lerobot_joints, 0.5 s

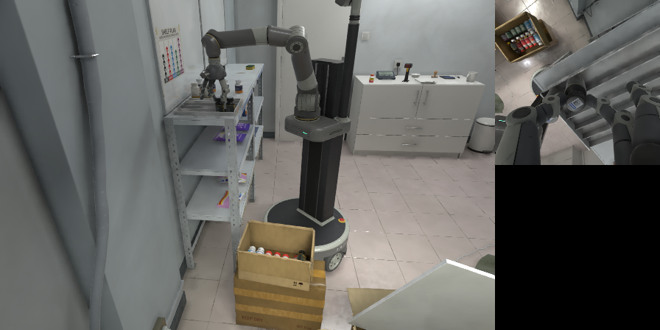R joints -34 31 -79 89 -6 104 -2, 523 -201 1180, -6 -4 -100, 23 -97 3, 31, tips 0 -31 176, 30 95 176, 0 23 178, -30 95 176. Torso joints 739. Base. Camera 1325 1140 1577, -53 -72 -46, -80 60 -3
{"j1.pos": -33.8, "j2.pos": 31.2, "j3.pos": -79.3, "j4.pos": 88.7, "j5.pos": -6.4, "j6.pos": 104.3, "j7.pos": -2.2, "grip.pos": 20, "thumb_x.pos": 0.0, "thumb_y.pos": -31.4, "thumb_z.pos": 175.9, "index_x.pos": 30.3, "index_y.pos": 94.9, "index_z.pos": 176.0, "middle_x.pos": 0.0, "middle_y.pos": 22.9, "middle_z.pos": 178.0, "ring_x.pos": -30.3, "ring_y.pos": 95.1, "ring_z.pos": 176.1, "t1.pos": 739.1, "forward.pos": 0.0, "left.pos": 0.0, "turn_left.pos": 0.0}

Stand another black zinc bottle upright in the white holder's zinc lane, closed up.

{"j1.pos": -33.8, "j2.pos": 31.2, "j3.pos": -79.3, "j4.pos": 88.7, "j5.pos": -6.5, "j6.pos": 104.4, "j7.pos": -2.2, "grip.pos": 26, "thumb_x.pos": 0.0, "thumb_y.pos": -32.8, "thumb_z.pos": 175.9, "index_x.pos": 30.3, "index_y.pos": 111.7, "index_z.pos": 166.5, "middle_x.pos": 0.0, "middle_y.pos": 30.3, "middle_z.pos": 178.0, "ring_x.pos": -30.3, "ring_y.pos": 113.0, "ring_z.pos": 166.1, "t1.pos": 739.1, "forward.pos": 0.0, "left.pos": 0.0, "turn_left.pos": 0.0}
